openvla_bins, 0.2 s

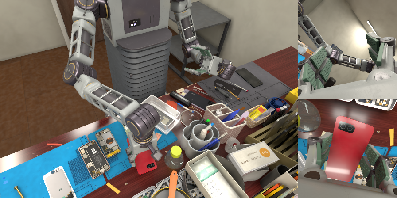R -23 209 705, -2 65 76, -93 26 -25, 72. L 188 -171 805, -82 -14 -55, 26 -95 -15, 86. Camera 1505, 1 -67 -74

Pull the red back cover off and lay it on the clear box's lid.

129 122 129 128 130 124 159 128 128 128 128 128 128 196
